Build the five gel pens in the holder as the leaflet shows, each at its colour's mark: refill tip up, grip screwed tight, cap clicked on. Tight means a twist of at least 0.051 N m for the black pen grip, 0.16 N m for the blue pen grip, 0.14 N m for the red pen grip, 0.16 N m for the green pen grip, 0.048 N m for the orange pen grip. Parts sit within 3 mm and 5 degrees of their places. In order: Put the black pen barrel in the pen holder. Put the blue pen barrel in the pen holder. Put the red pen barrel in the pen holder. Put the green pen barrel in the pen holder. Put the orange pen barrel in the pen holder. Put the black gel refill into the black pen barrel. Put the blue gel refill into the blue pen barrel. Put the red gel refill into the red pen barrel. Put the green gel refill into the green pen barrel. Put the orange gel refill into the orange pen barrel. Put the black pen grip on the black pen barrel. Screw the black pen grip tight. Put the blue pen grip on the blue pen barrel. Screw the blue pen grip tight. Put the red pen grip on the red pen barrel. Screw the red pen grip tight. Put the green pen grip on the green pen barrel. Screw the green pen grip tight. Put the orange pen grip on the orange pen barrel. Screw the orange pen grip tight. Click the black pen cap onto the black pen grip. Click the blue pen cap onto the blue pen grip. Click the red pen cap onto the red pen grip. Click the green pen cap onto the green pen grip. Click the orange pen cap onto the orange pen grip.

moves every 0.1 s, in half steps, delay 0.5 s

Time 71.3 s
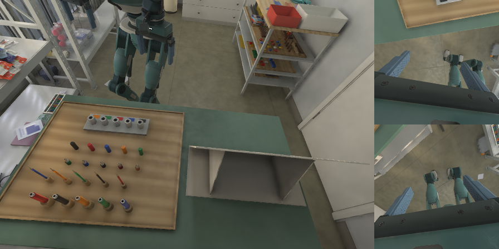C554 R399596446500600500409500542110e330553478 L481598396500600500409500542110e534533448

hold
B501502501
B504505504
B507511508
B511517512
B514522515
B517526519
B519529521
B521532523
B523534525
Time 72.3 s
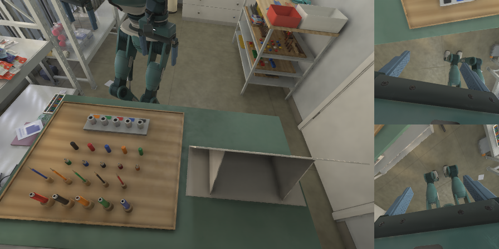C554 R404596440501600500408501539110e334553471 L488598392500600500408500540110e538533446

B523535526
B523536526
B523536526
B522534525
B521532523
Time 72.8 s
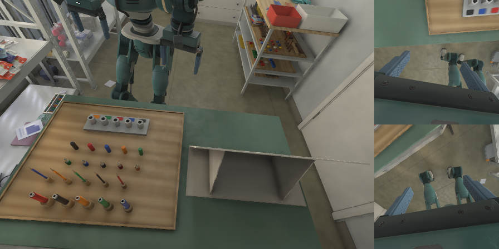C554 R421596422500600500405500532110e350553446 L509598381500600500405500533110e555533438

B519529521
B517526519
B514521515
B511516511
B507510508
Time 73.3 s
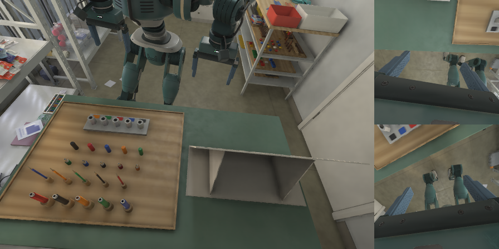C554 R446596401500600500402500522110e371553420 L537598369500600500403500522110e576533432

B503505504
hold
B500501500
B501502501
B502503502
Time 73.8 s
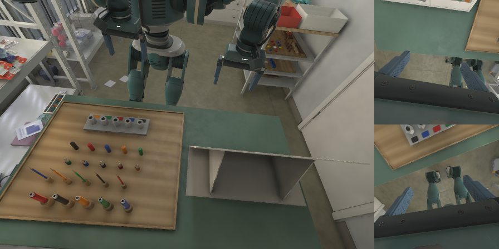C554 R458596392500600500401500517110e384553406 L551598364500600500402500518110e588533429

B503503503
B503504503
B503504503
B503505504
B504506504
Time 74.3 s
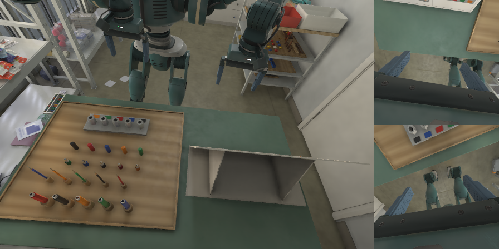C554 R459596392500600500401500517110e385553405 L552598364500600500402500517110e589533429

B505507505
B505507505
B505507505
B505507505
B505508506
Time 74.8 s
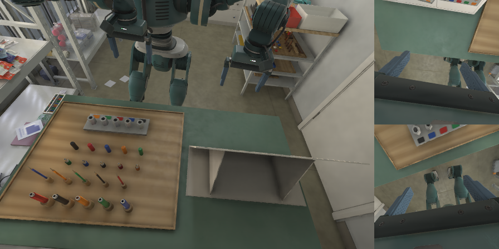C554 R462596389500600500401500515110e388553401 L555598363500600500401500516110e592533428

B505508506
B506509506
B506509507
B506509507
B506509506
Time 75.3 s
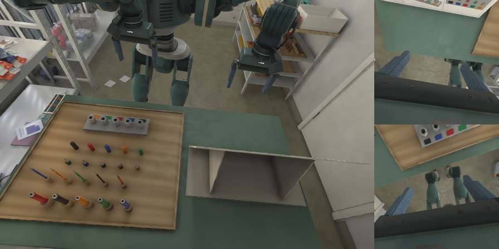C554 R468596386500600500401500513110e393553396 L561598362500600500401500514110e596533427

B506509506
B506508506
B506508506
B505508506
B505508506
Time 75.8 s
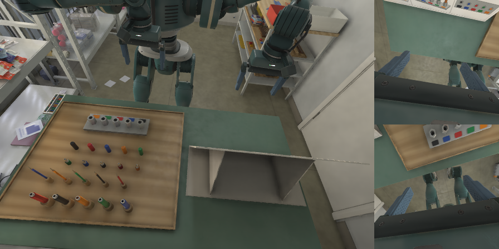C554 R475596381500600500401500511110e400553390 L569598360500600500401500511110e602533426

B505508506
B505507505
B504506505
B504506505
B504506504
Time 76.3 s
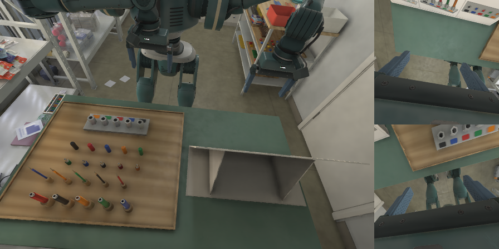C554 R481596378500600500400500509110e406553385 L575598358500600500400500509110e607533425

B503505503
B503504503
B502503503
B502503502
hold
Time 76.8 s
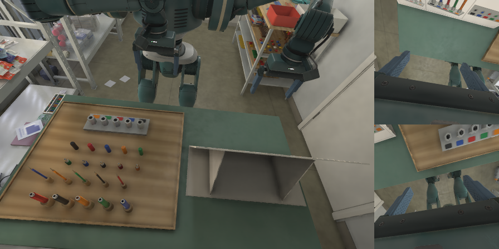C554 R486596375500600500400500507110e411553381 L581598357500600500400500507110e611533425

hold
B500500501
hold
hold
hold
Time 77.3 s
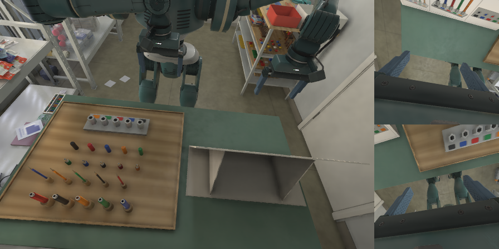C554 R488596374500600500400500506110e413553379 L583598357500600500400500507110e613533425

hold
hold
hold
hold
hold
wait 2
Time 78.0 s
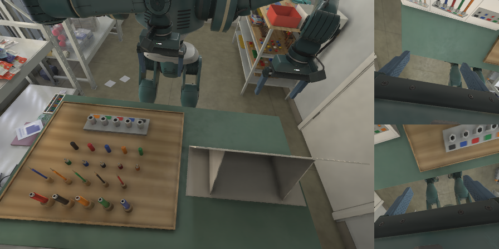C554 R488596374500600500400500506110e413553379 L583598357500600500400500506110e613533425

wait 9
R490504487497500501460
R480508471496500500460
R467512451491500500460
R455516432487500501460
R447520422485500500460
R443520416484500502460
R442520413484500502460
R444520414484500502465
R441522415484500502500
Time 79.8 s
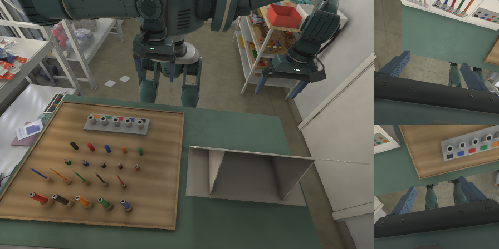C554 R482599363500600493400500506083e408554380 L583598357500600500400500506110e613533425

R443520416482500501500
R444520414482500501500
R442520413484498502500
R442520413484500502500
R444520414482500501500
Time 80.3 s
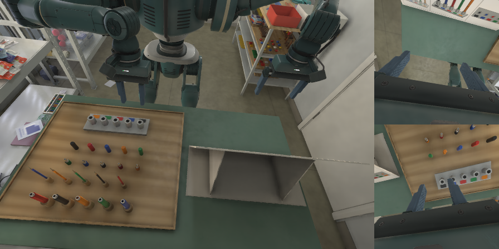C554 R464605337499597477400500505034e398559383 L583598357500600500400500506110e613533425

R444520414482500501500
R443518416482500501500
R442518413482500501500
R444520414482500501500
R449518421482498501500
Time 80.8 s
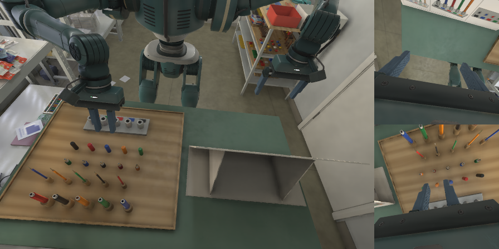C554 R448611313498593463400500505030e394563385 L583598357500600500400500506110e613533425

R455516428480498500500
R458522431485500500500
R460534437
R474534456
R485528474
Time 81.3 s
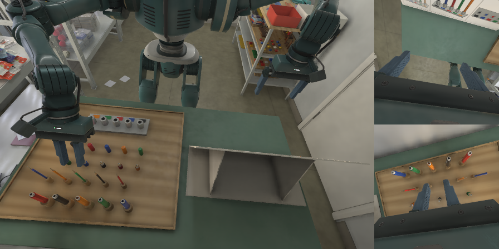C554 R434616292498586450400500504030e395568384 L583598357500600500400500506110e613533425

R497514488
hold
hold
hold
R500512500
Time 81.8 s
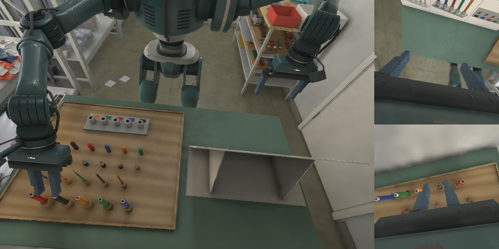C554 R425624278498583444400500504030e403573381 L583598357500600500400500506110e613533425

R501524498
R501536498
R501540498
R500538500
R500528500
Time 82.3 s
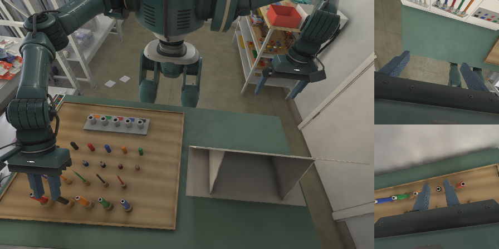C554 R425625278498583444400500504030e404574381 L583598357500600500400500506110e613533425

R500516500
hold
hold
R500498500500500500470
hold
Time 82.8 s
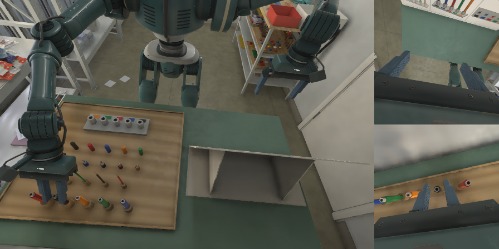C554 R425634277498583444400500504030e406578380 L583598357500600500400500506110e613533425

hold
hold
hold
hold
R500498500
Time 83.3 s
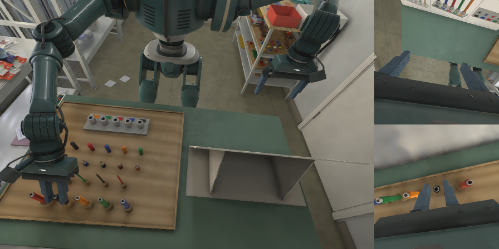C554 R425635277498583444400500504014e406579380 L583598357500600500400500506110e613533425

R500482500
R500464500
R500444500
R500426500
R500408500
R501396503
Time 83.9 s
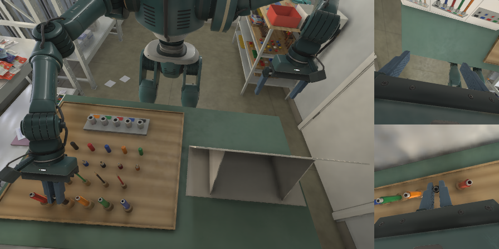C554 R425633277498583444400500504012e406578380 L583598357500600500400500506110e613533425

R511398516
R521412533
R533444558
R547478582
R553500593
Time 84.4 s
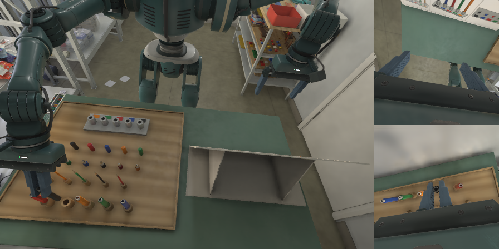C554 R425611278498583444400500504012e403567380 L583598357500600500400500506110e613533425

R555508594
R556514597
R555518594
R555522594
R555524594
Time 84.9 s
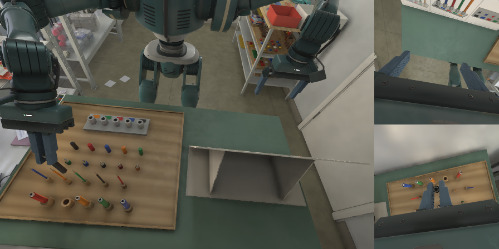C554 R437598298498582444400500504012e391560387 L583598357500600500400500506110e613533425

R557526595
R555524594
R555524594500500500500
R556526592e525502483
R550538581e526506481
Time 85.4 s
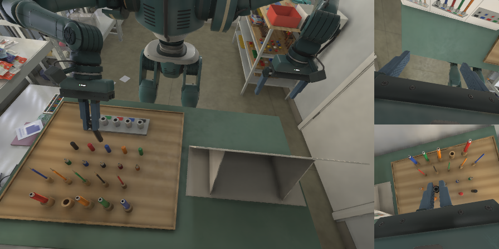C554 R450603322498583444400500504012e386560390 L583598357500600500400500506110e613533425

R539548565
R524550539
R509542515
R503524503
hold
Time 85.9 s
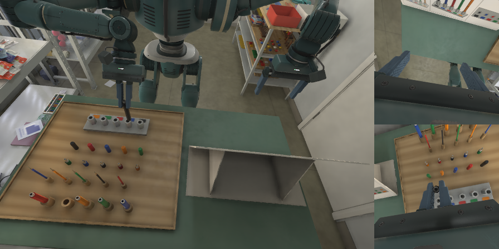C554 R464610347498583444400500504012e391562387 L583598357500600500400500506110e613533425

R500500500
hold
hold
R500504500
R500508500
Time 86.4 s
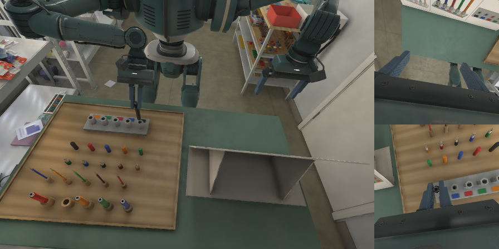C554 R467619352498583444400500504012e394566385 L583598357500600500400500506110e613533425

R500512500
R499512502
R499512502
R497512501502498501500
R497512501
R499510502
R500510500
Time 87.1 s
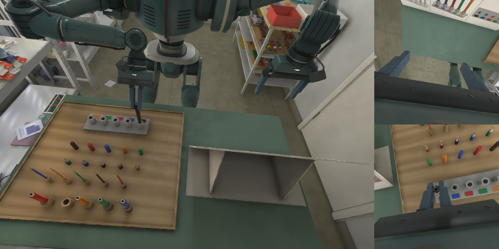C554 R467621352498583444400500504012e393567385 L583598357500600500400500506110e613533425

R500510500
R500510500
hold
hold
R500500500500500500500
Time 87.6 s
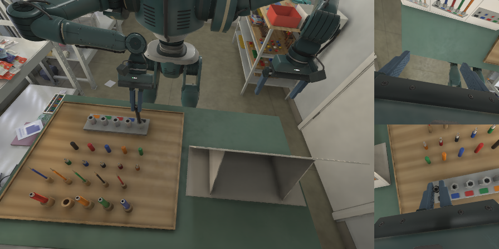C554 R467624353498583445400500503012e393569385 L583598357500600500400500506110e613533425

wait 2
R500506500
R500514500
R500522500
R500524500
R500520500
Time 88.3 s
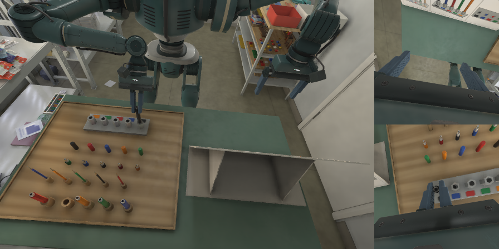C554 R467625352498583445400500503012e393570385 L583598357500600500400500506110e613533425

R500518500500500500514
R500512500
hold
hold
R500498500
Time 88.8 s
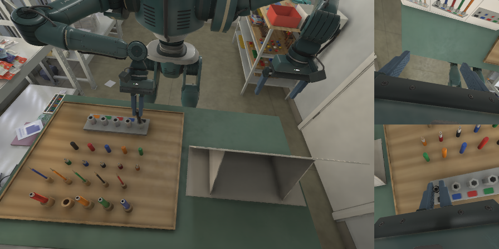C554 R467630352498583445400500503012e394572385 L583598357500600500400500506110e613533425

R500486500
R501468498500500500504
R501452483
R501442463498500499500
R501458433
R501480407497500501500
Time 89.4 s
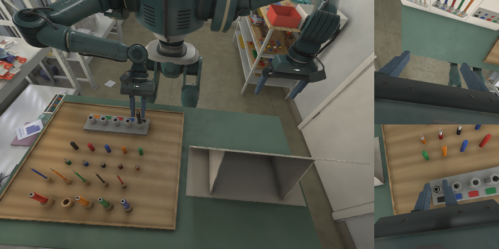C554 R467631352498583445400500503026e394573385 L583598357500600500400500506110e613533425

R503492394496500500500
R503494392496500500500
R503494394496500500500
R504494395496500500500
R503496392496500500500
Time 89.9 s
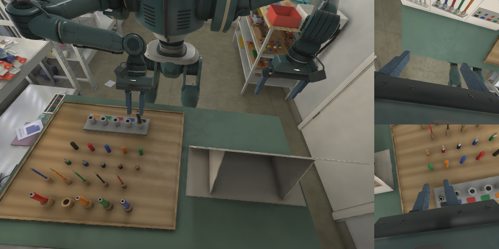C554 R467620341498583444400500503030e395567384 L583598357500600500400500506110e613533425

R503496394494500499500
R503496394494500499500
R504496395496500500500
R505504404496500500500
R504512412
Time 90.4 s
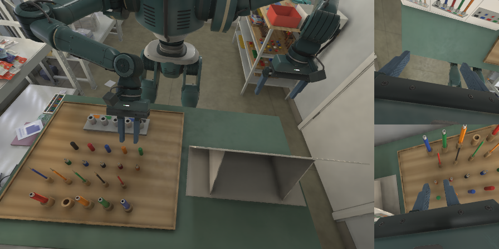C554 R469618312498581441400500504030e405567380 L583598357500600500400500506110e613533425

R503520434
R503524458
R503516479
hold
hold
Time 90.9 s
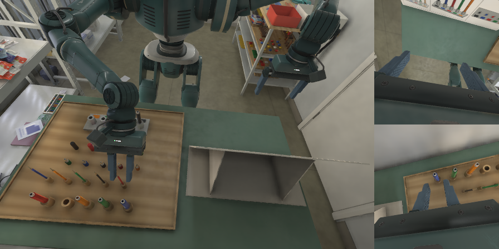C554 R469618284497579438400500505030e425570375 L583598357500600500400500506110e613533425

R500514500
R500528500
R499540502497500501500
R501544503
R500542500500500500500
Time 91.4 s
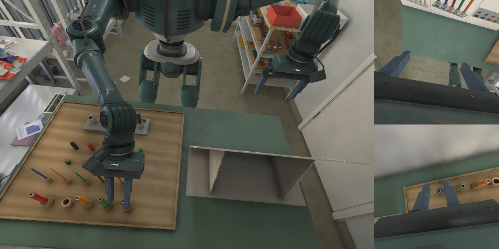C554 R470621276497578438400500504030e434572375 L583598357500600500400500506110e613533425

R501530498
R500516500
hold
hold
R500502500500500500470
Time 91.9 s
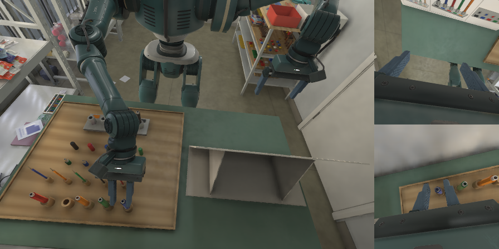C554 R470631276497577437400500504030e435578376 L583598357500600500400500506110e613533425

hold
hold
hold
hold
hold
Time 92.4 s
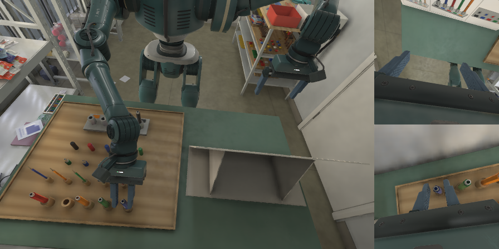C554 R470633276497577437400500504027e436579376 L583598357500600500400500506110e613533425

R500496500
R500482500
R500466500
R500446500
R500432500
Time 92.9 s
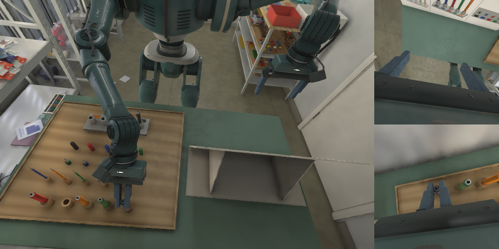C554 R470634276497577437400500504012e436579376 L583598357500600500400500506110e613533425

R502414501
R501400503
R497396512
R496408524
R490440548
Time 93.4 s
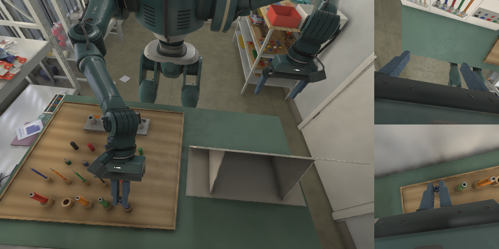C554 R470622276497577437400500504012e433573375 L583598357500600500400500506110e613533425

R488472573
R483494589
R481504599e411496524
R481512603e422506525
R481520603e429504528
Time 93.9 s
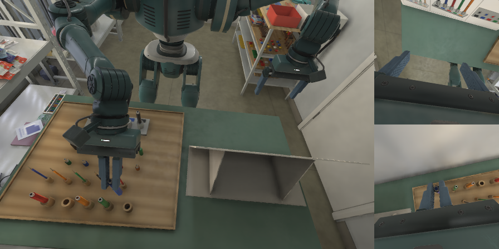C554 R469598284497577437400500504012e423560376 L583598357500600500400500506110e613533425

R482526601
R483530599
R483532599
R482534601
R482534601500500500500
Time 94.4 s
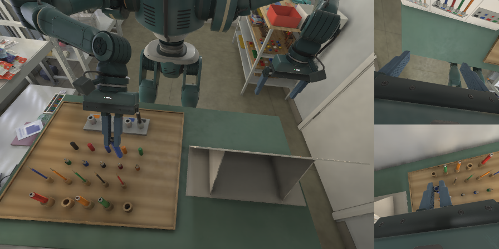C554 R463600311497577436400500504012e400558382 L583598357500600500400500506110e613533425

R481534599
R485542589
R488554573
R492556549
R497546523
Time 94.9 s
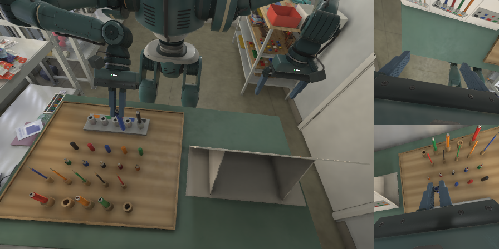C554 R458607336497577436400500504012e387560390 L583598357500600500400500506110e613533425

R499530506
R499514502
hold
R500500500
hold
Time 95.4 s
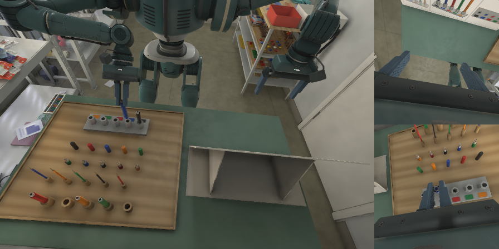C554 R455619353497577437400500504012e382567393 L583598357500600500400500506110e613533425

R501502498
R502504496502500501500
R502508496502498501500
R501510498
R500510500
R500510500
R500508500
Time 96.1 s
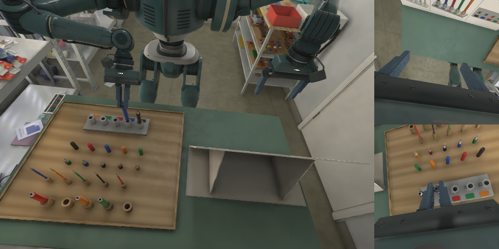C554 R455621353497578437400500504012e382568393 L583598357500600500400500506110e613533425

hold
hold
hold
R500508500
R500516500
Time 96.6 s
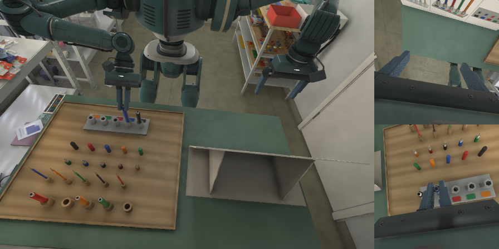C554 R455624353497578438400499503012e382569393 L583598357500600500400500506110e613533425

R500520500
R500522500
R500522500
R500518500500500500514
R500510500
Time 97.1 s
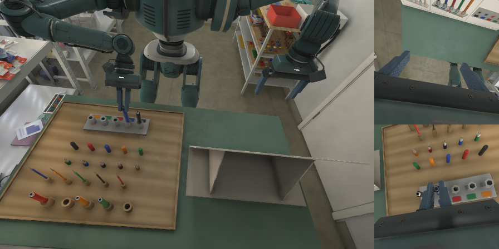C554 R455626353498578438400499503012e382571393 L583598357500600500400500506110e613533425

hold
hold
hold
hold
hold
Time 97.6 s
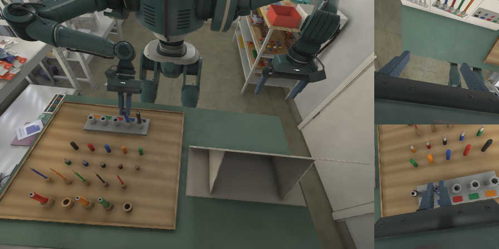C554 R455631353497578438400499503012e383573393 L583598357500600500400500506110e613533425

hold
R500498500
R500484500
R499468497500500500504
R488452482
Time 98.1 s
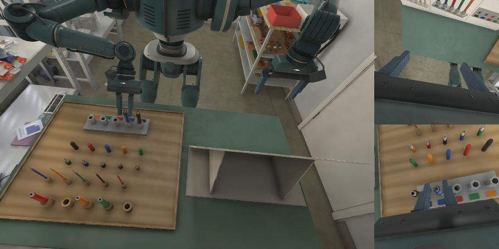C554 R455631353498578438400499503026e383573393 L583598357500600500400500506110e613533425

R477450464
R461466439503502499500
R450486419
R446496413503500499500
R444496412504500500500
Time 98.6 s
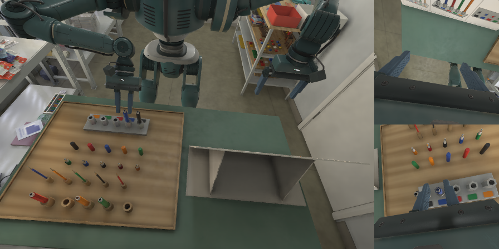C554 R454623350498578437400499503030e381570394 L583598357500600500400500506110e613533425

R446494413
R445494411502500501500
R444496412502500501500e511492490
R446498413503500499500
R446498413503500499500
